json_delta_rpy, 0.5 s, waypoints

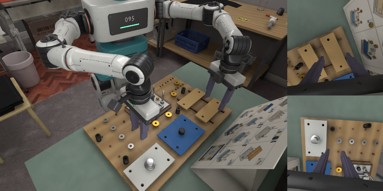R 589 -200 119, 0 1 -100, -99 -13 0, 38. L 601 163 93, 0 0 -100, 100 -7 0, 72. Base. Camera 890 -369 619, -62 38 -69, 51 86 1

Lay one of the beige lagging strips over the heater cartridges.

{"right": {"position": {"x": 49.2, "y": -58.1, "z": -15.7}, "rotation": {"roll": -0.3, "pitch": -0.3, "yaw": 17.7}}, "left": {"position": {"x": -0.4, "y": -0.1, "z": -20.3}, "rotation": {"roll": 0.2, "pitch": 0.0, "yaw": 15.8}}}
